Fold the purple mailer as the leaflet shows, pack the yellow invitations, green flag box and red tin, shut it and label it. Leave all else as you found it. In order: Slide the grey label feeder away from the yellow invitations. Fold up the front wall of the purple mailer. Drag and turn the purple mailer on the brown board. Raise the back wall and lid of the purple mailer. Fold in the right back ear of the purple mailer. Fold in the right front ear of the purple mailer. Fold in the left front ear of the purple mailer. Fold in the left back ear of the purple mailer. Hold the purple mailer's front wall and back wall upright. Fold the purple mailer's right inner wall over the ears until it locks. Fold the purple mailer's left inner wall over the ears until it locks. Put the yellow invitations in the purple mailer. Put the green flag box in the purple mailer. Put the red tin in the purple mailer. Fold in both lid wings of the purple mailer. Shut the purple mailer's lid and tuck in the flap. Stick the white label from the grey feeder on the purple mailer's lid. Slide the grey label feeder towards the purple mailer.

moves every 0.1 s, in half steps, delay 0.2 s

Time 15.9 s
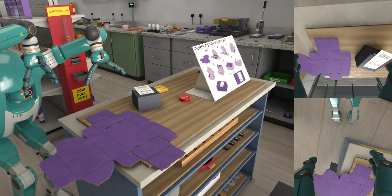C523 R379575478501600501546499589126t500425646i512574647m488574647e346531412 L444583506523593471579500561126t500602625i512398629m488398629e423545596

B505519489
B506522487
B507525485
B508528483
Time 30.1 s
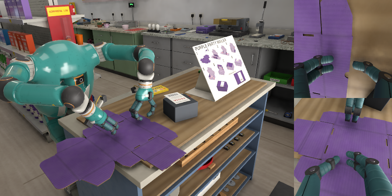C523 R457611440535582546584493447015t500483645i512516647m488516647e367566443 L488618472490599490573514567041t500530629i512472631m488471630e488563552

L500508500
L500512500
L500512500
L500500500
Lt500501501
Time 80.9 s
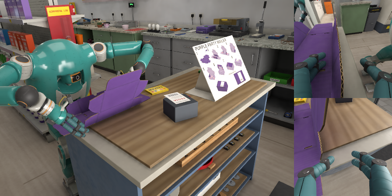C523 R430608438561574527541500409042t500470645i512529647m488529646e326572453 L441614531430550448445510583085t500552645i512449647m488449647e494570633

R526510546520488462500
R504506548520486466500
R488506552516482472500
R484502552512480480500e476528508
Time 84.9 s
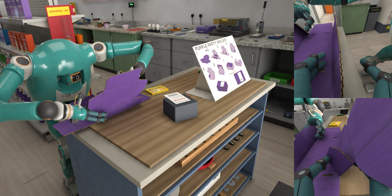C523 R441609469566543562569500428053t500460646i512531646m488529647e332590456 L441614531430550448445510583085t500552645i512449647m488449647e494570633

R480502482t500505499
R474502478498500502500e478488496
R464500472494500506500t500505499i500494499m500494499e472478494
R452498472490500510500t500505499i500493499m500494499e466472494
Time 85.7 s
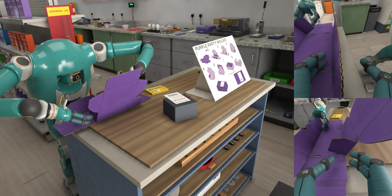C523 R423608463561555557568500427039t500470645i512527646m488526646e317581455 L441614531430550448445510583085t500552645i512449647m488449647e494570633

Ri500501500
R502502498
R496502502498500502500 Lm500496500
R460500512492500510500
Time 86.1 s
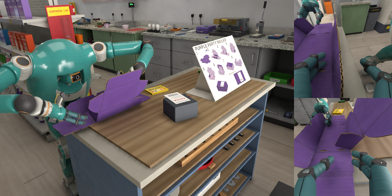C523 R420609463560557556569500427043t500469646i512529647m488529647e315580455 L441614531430550448445510583085t500552645i512449647m488449647e494570633

R420500525484500518500
R402498533480498520500
R402498539484498518500
R410500549490500512500
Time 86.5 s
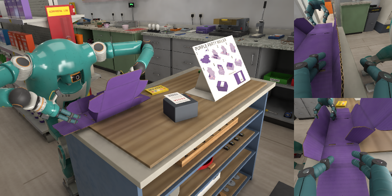C523 R406609468553569550569500427043t500469646i512529647m488529647e303571457 L441615531430550448445510583086t500552645i512449647m488449646e494570633

R420502561494500506500
R432500562
R448500558502498502500
R472502548504498500500 Lm500497501
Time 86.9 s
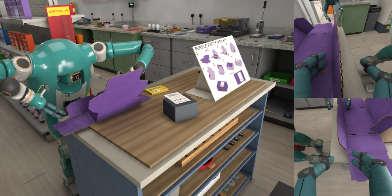C523 R390609479549574545568499427043t500469646i512529647m488529647e289560464 L441615531430550448445509583086t500552645i512449647m488449646e494570633

R498502538506500496500
R522502534510500490500
R540504528514500486500
R550506510512500490500e526546472 Lm500497501
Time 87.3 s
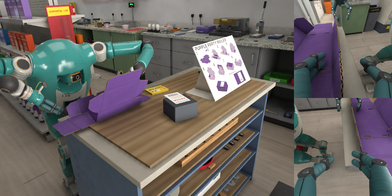C523 R385609489551572547568500427043t500469646i512529647m488529647e283551470 L441615531430550448445510583086t500552645i512449647m488449646e494570633

R554504490508500494500e536546470
R560506484504498498500e546554466
R560500476
R558498486i500502500
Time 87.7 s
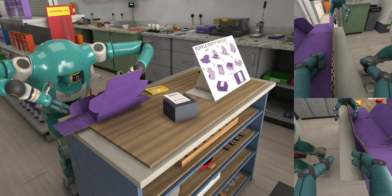C523 R396609491556565552568500427042t500469646i512528646m488529647e288559465 L441615531430550448445510583086t500552645i512449647m488449646e494570633

R556498500t500505500i500497500m500496500 Lm500497501
R546498510i500496500m500495500
R536500516t500505500i500496501m500495500
R528502518t500506500i500496501m500495500
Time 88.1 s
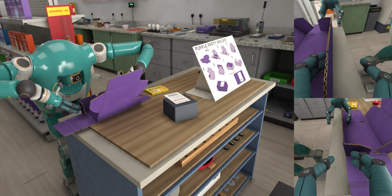C523 R408608489555565553569500427036t500472646i512525646m488527647e301570458 L441614531430550448445510583086t500552645i512449647m488449647e494570633

R522502516t500505500i500496501m500495500
R518502514t500505500i500499500m500495500
R514504512t500505500i500501500m500495500
R512504510t500500499m500495500
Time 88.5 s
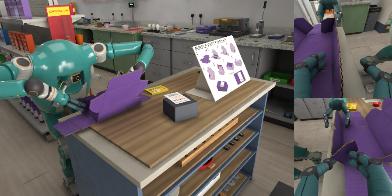C523 R413608493555565552569500427026t500478646i512521647m488521647e306572456 L441614531430550448445510583086t500552645i512449647m488449647e494570633

R512502510t500499500m500495500 Lm500498501
R512502510m500495500
R508504508m500498500
R506504504t500506498i500495499m500496499
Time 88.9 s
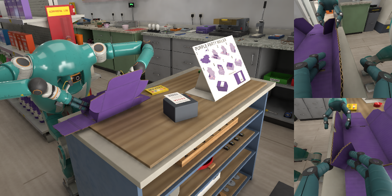C523 R416609495556565552569500427024t500478646i512523647m488516647e309573455 L441614531430550448445510583086t500552645i512449647m488449647e494570633

hold
Rt500507498i500495499m500497499
Ri500496499m500496499
Rt500506499i500496499m500494498
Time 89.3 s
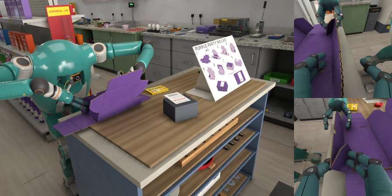C523 R416609496556565552569500427018t500481645i512519646m488515646e310574455 L441614531430550448445510583086t500552645i512449647m488449647e494570633

Ri500496499m500493498
Rt500507498i500496499m500492497
Rt500507498i500496499m500492497
Rt500508497i500496499m500492497
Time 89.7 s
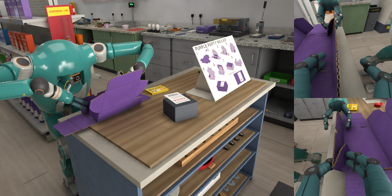C523 R416609496556565552569500427012t500484644i512514645m488512646e310574455 L441614531430550448445510583086t500552645i512449647m488449647e494570633

Rt500508497i500496499m500492497
Rt500508497i500496499m500491497
Rt500508497i500496499m500491497
Rt500508497i500496499m500490496 Lm500498500
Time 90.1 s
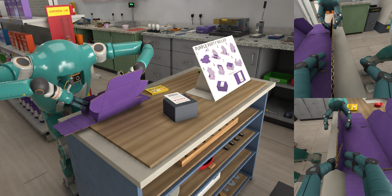C523 R416609496556564553569500427004t500488643i512510644m488510645e310574455 L441614531430550448445510583086t500552645i512449647m488449647e494570633

Rt500509497i500496499m500488496
Rt500507498i500497499m500491497
Rt500502499i500499500m500497499
Rt500499500i500501500m500501500 Lm500499501
Rt500498500i500503500m500503500
Rt500497500i500505500m500504500
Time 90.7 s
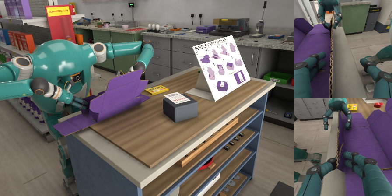C523 R416609496556565552569500427004t500487644i512509644m488510646e310574455 L441615531430550448445509583086t500552645i512449647m488449646e494570633

Rt500496499i500505500m500505499 L502516500
Rt500486500i500516502m500517500
Rt500482500i500520502m500521500
Rt500485501i500521502m500515501
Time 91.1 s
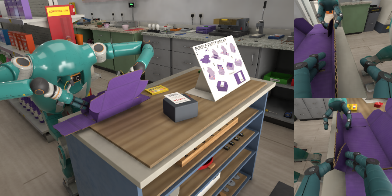C523 R416609496555565552569500427013t500483644i512513644m488514645e310574455 L441615531430550448445509583086t500552645i512449647m488449646e494570633

Rt500494501i500517501m500506501
Rt500500501i500509501m500500501
R502500498i500498500
R500500496i500494500m500499500
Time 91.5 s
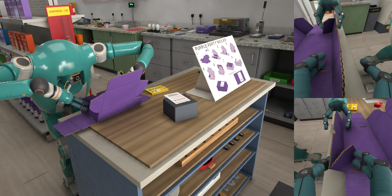C523 R416609496556565552569500427048t500468645i512537646m488531647e310574455 L441615531430550448445509583086t500552645i512449647m488449646e494570633

R496500490i500493500
R490502484
R486502480 L502514500m500500502
R484500476 L502512500
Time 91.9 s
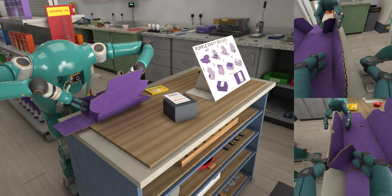C523 R415609494555565552569500427044t500469645i512531647m488530647e308573456 L441615531430550448445509583086t500552645i512449647m488449646e494570633

R478500468 L502502500
R470500460498498500500t500504500i500496500m500496500 L502494502
R470488458490490500500t500512500i500488500m500488500 L514484512
R476472462480482500500t500512500i500488500m500488500 L530476528m500500499
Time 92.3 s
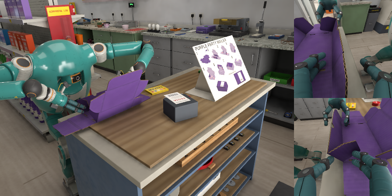C523 R410609488555565552569499428042t500470645i512530647m488529647e303571457 L441614531430550449445507583086t500552645i512449647m488449648e494570633

R494450474468472500500t500508500i500492500m500493500 L552476550
R510434488456466502500t500507497i500494498m500494498 L566480566502500500500t500496500i500503500m500499499
R536430510452466506500t500503500i500497500m500497500 L556480572510494494500t500488500i500511499m500507499
R558442528450468510500t500507498i500495499m500495499e626468481 L534480570518486484500m500510499
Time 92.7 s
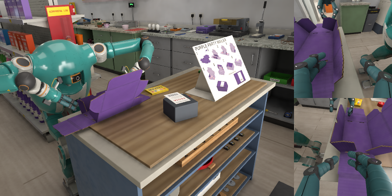C523 R407599482545576546582485444020t500481645i512519646m488519646e307567456 L452609541430551450445506583085t500551645i512449647m488449647e490562643

R576476539450468514500t500513496i500490497m500490497 L502492564530480474500t500491500i500511500m500511500
R586510543452470518500t500499501i500499501m500500501 L478508554534476470500i500512500m500512500
R588540539454472522500m500502501 L480510530522482480500t500497500i500511500m500512500
R584558533452472522500i500504502 L494504510t500491500i500505500m500511500
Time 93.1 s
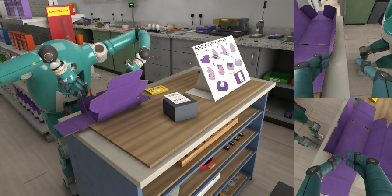C523 R422594489527593524594480472003t500491642i512511645m488511645e338562454 L454608555448571453434501575062t500540646i512462647m488460647e481547654

R580574529452470522500 L500502502502500500500t500495500i500504500m500505500
R572574524456472522500i500501500 L500500500t500495500m500503500
R542548514472482514500 Lm500502500
R514516506 Lt500493499i500505499m500506499
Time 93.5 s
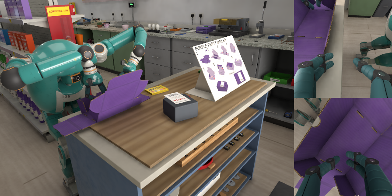C523 R439608494507599493600493499014t500484645i512515647m488516646e369562464 L453609556451574454432500573048t500534646i512469647m488469647e480545655

Lt500498500i500502500m500502500
Lt500493499i500505499m500505499
Lt500501500i500498500m500498500
hold
